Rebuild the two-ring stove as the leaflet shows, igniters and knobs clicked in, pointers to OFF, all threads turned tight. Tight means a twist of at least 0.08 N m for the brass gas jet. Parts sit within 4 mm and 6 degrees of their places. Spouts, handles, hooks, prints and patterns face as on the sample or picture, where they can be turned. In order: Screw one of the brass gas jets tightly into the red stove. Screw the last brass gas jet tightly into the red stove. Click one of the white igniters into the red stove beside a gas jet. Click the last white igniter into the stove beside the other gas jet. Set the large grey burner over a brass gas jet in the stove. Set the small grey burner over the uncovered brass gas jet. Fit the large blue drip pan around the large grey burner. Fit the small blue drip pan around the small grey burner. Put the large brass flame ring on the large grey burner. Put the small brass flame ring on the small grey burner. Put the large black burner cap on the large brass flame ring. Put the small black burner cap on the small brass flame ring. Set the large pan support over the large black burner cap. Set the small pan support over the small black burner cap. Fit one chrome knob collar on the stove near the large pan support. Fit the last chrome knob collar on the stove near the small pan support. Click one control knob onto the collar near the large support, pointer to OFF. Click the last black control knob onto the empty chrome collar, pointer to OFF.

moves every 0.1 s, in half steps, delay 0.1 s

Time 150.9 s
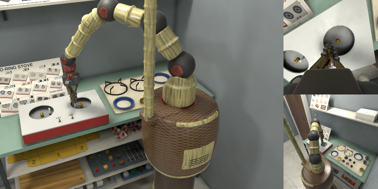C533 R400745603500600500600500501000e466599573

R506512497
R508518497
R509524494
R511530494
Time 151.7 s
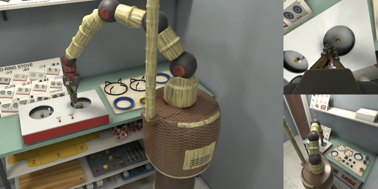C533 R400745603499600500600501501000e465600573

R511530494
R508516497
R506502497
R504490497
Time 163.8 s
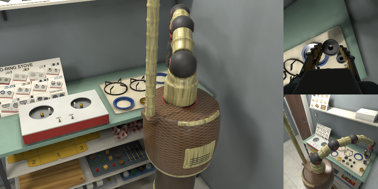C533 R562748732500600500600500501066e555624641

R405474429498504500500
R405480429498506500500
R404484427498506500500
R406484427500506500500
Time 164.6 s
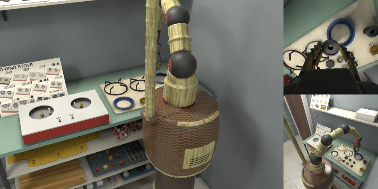C533 R524740705500600501600500492066e535600627

R404486427498508500500
R404484427498508500500
R406484429500508502500
R406486429500508502500
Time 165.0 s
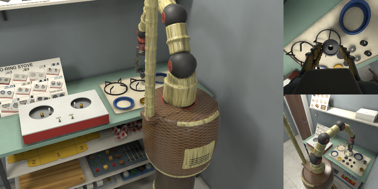C533 R502738690500600501599500486066e524594620

R406486427498510500500
R406486429498510500500
R406486429498508500500
R408488429500508502500
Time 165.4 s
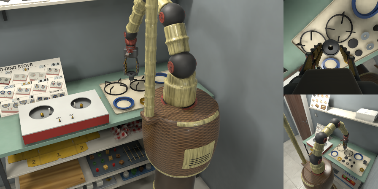C533 R485736677501600501598500480066e514589612

R407486431500508502500
R408486429498508502500
R407486431498508500500
R407484431500510502500
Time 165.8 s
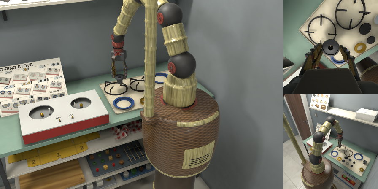C533 R463734661500600501596500474066e503587604

R407484431500510502500
R408484429498508502500
R409486431498508500500
R407486431498508500500
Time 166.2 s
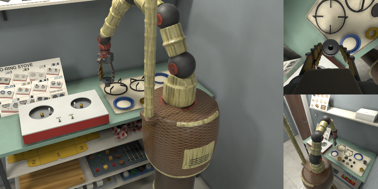C533 R444732647500600501595500468066e494586595

R407486431500508502500
R408486429500508502500
R408486429500508502500
R408486429498508502500
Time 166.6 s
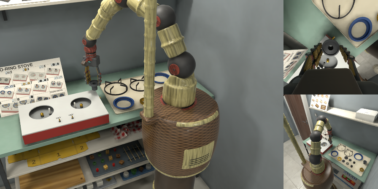C533 R427730635501600501593500463066e484587587

R407486431498508502500
R409486431498510502500
R407484431500510502500
R409486431500508500500
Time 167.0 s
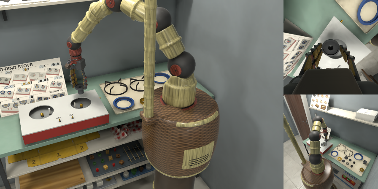C533 R407728621500600500590500457066e475590579

R408486429500508500500
R408486429500508502500
R407486431500508502500
R409486431498506502500
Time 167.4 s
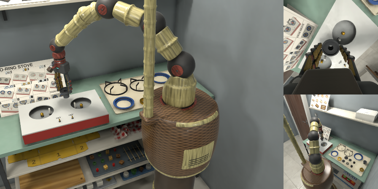C533 R385726605501600501587500451066e465595571

R409488431498506502500
R409492431
R413500432500504502500
R420510437
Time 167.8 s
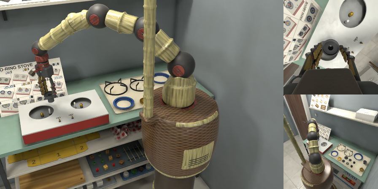C533 R366725592501600500585500448066e456604564

R441522453
R465528472
R488522488
R497510496
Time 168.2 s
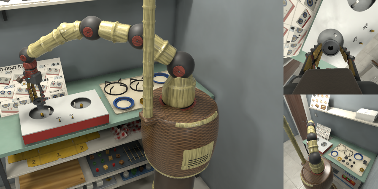C533 R354731583501600500585500447066e448616559

hold
hold
hold
hold
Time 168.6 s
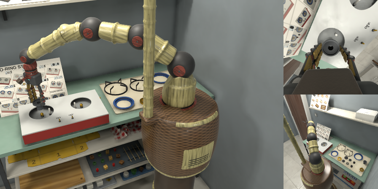C533 R354732583500600500585500447066e447617559

hold
R506496499
R508496501
R510496500
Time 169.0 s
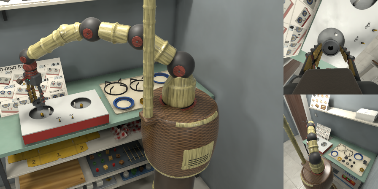C533 R354732583500600500585500447066e447617559

R508494501
hold
hold
hold
hold
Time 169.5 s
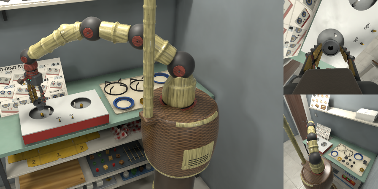C533 R355732583500600500585500447066e448617559

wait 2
R502512498
R502528498
R504542497
R504538499
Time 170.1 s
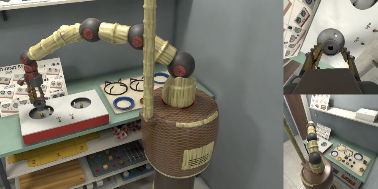C533 R354735583500600500585500447066e447619560

R504530499
R506522499
R504516499
R504516497
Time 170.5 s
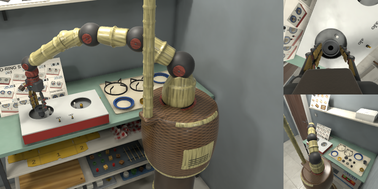C533 R354743583500600500585500447066e446624560

R504514497
R504508497
R504500499
hold
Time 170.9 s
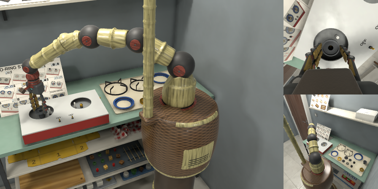C533 R354746583500600500585500447066e445626560

hold
R504498499500500500512
hold
hold
hold
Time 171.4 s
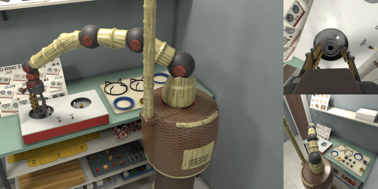C533 R354746583500600500585500447066e445627560

hold
hold
hold
hold
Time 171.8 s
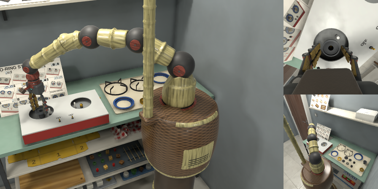C533 R354747583500600500585500447078e445627560

hold
hold
R504480499
R506464501500500500488
R516454507
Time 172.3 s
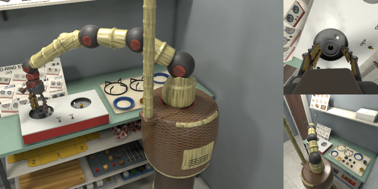C533 R354745583500600500585500447078e445626560

R533460517
R558470532
R581478545
R597488554
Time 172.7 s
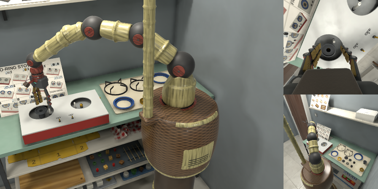C533 R360739587500600500585501447075e449616562

R602492559
R604496559
R604498559
R603498557
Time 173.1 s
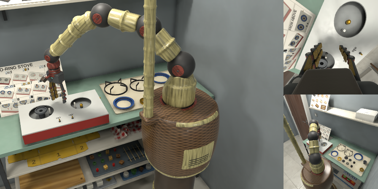C533 R382738600499600500585501447066e459604568

R604500559
R604498559
R604498561
R604498559
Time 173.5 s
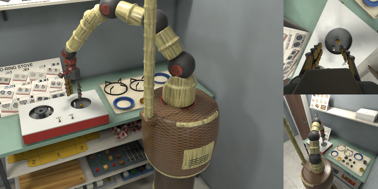C533 R400738610499600500585501447066e468596575

R602498559
R604500559
R602498559
R604500559
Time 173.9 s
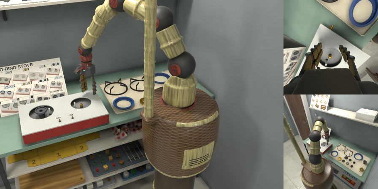C533 R423739624499600500585500447066e478591583

R602498559
R604500559
R602498559
R602500559500500500500
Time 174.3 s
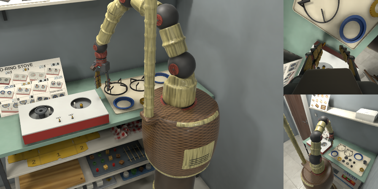C533 R443739636499600500585500447066e489587590

R604500559
R604500561
R604498559
R602500559
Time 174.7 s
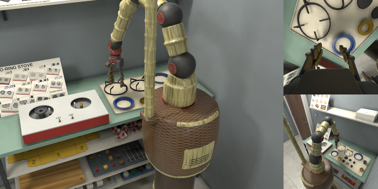C533 R462740647499600499585501447066e500586598

R602498559
R602500559
R602498561
R602500561
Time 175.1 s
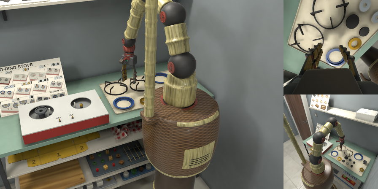C533 R482741659499600499585501447066e511586605

R602500561
R602500559
R602498559
R602498559
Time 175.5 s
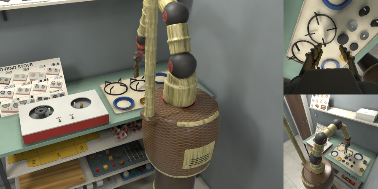C533 R505741673499600500585501447066e523588612

R601502558
R602500559
R602500559
R602500559
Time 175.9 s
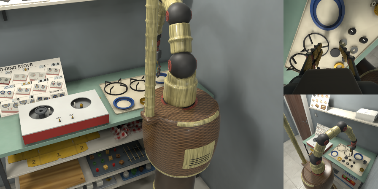C533 R526742685499600499585500447066e534591619

R599500558
R600498560
R600498560
R599502558
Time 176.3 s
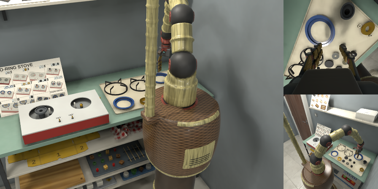C533 R544742696499600499585500447066e546596624

R597504558
R595506555
R588510550
R568514539
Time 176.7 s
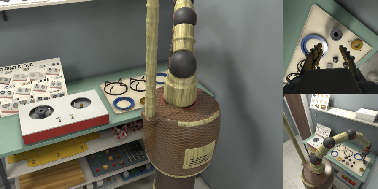C533 R566744710499600499585500447066e557604630

R545516527
R522512512
R508510501
hold
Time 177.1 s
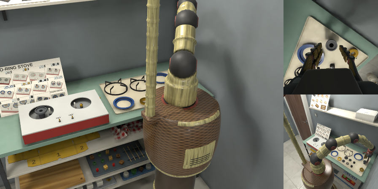C533 R575748715500600499585500447066e563611634

hold
hold
R500496498
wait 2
R497496496
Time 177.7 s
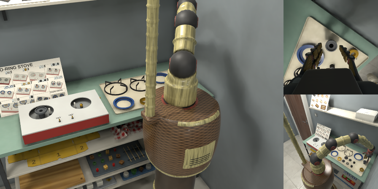C533 R575748715500600500585500447066e563612634

R495496495
R493496495
hold
hold
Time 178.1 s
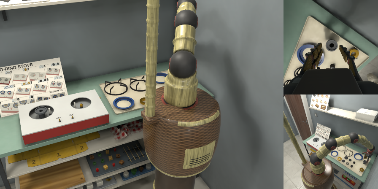C533 R574748715500600500585500447066e562612634

hold
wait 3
R503510493
R505524491500498500500
R504534489
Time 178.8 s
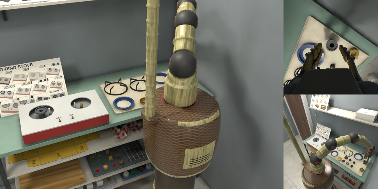C533 R575749715500600500585500447066e562612634

R501528496
R499520496
R497510496
R497500496
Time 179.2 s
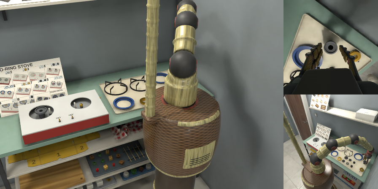C533 R575756714500600499585500448066e563617635

hold
R499496496
R500496498500500500475
hold
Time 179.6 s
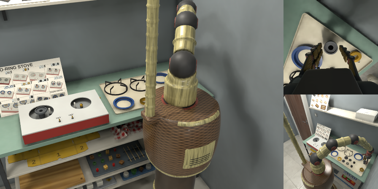C533 R575756713500600500585500448066e563617636

hold
R499496496
hold
hold
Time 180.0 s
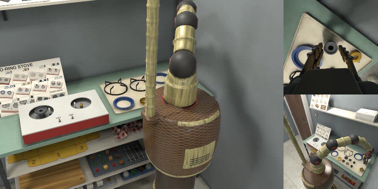C533 R575756714500600499585500448056e563617636

hold
hold
hold
hold
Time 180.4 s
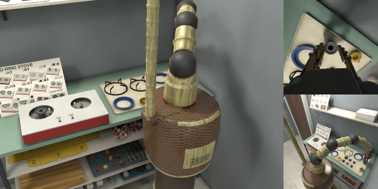C533 R575756714500600499585500448053e563617636

hold
hold
R499478496502500500500
R495458495
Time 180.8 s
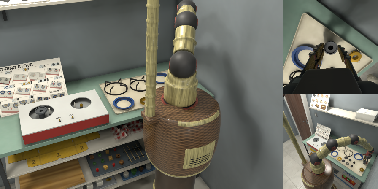C533 R575756714500600499585500448052e563617636

R477442486
R456440469
R431450451
R413460442
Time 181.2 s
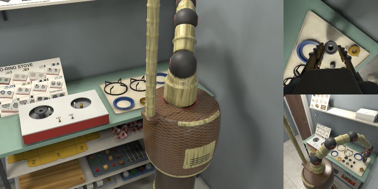C533 R570746710500600501585500448052e560608632

R404474436
R402478436
R404484436
R403486434
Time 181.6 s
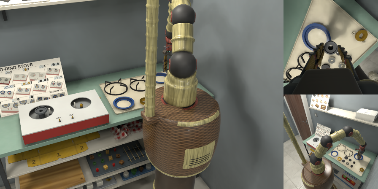C533 R550742698501600501585500448052e550597625

R404484436
R401484434
R402484436
R401486434
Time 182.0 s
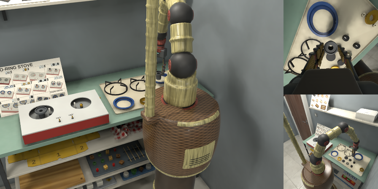C533 R533740687500600501585500448052e539590619

R401486434
R404486436
R404486436
R404486436
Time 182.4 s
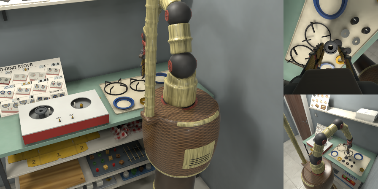C533 R511737672500600501585500448052e528585611

R404486436
R406486435
R404486438500502502500
R404486438
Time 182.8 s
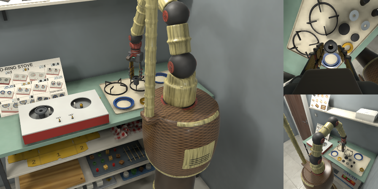C533 R491735660500600501585500448052e518582604

R404486438
R406486437
R406486437
R406486437
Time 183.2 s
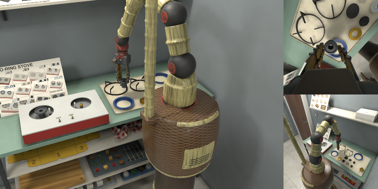C533 R473734649500600501585500447052e507580596

R404486438
R404486438498500500500
R404486438
R404486438
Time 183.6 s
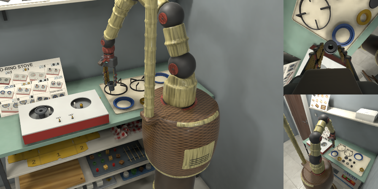C533 R451731634501600501585500447052e497579588

R406486437
R406484437
R406486437
R406488439
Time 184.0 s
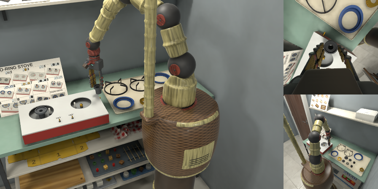C533 R431729622501600501585500447052e488581581

R410494440
R415498446
R435504454
R456510469
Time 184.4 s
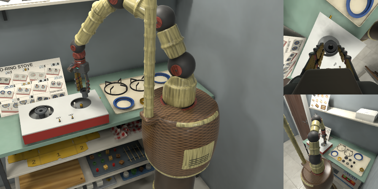C533 R413729610501600501585500447052e478584574

R479510483
R493508493
hold
hold
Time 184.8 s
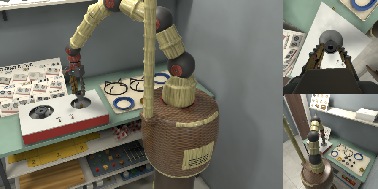C533 R408732607500600500585500447052e474588573

hold
hold
R504496499
R506496501
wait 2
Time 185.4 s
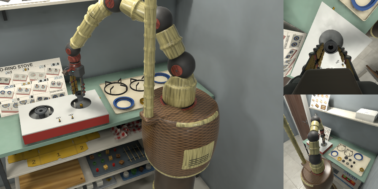C533 R408732607500600500585500447052e474588573

hold
hold
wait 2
R504512497
R505530495
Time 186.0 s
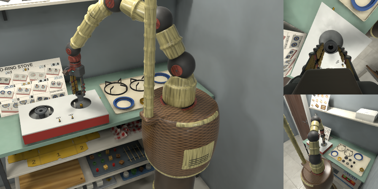C533 R408732608500600500585500447052e474588573

R505544495
R504540497
R504532497
R504524497
